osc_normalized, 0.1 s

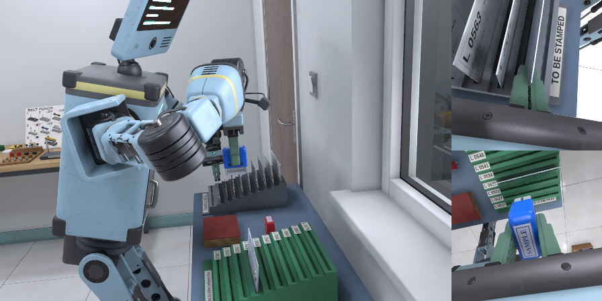R 321 -270 370, 1 1 -100, -1 -100 -1, 26. L 283 436 74, 3 -71 -71, -100 1 -5, 0. Base. Camera 260 -1280 681, 4 96 -27, 99 -6 -8

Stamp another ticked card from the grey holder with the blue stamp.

[0.000, 0.000, 0.000, 0.000, 0.000, 0.000, 1.00, 0.000, 0.000, 0.013, 0.000, 0.000, 0.000, 0.99, 0.000, 0.000, 0.000]
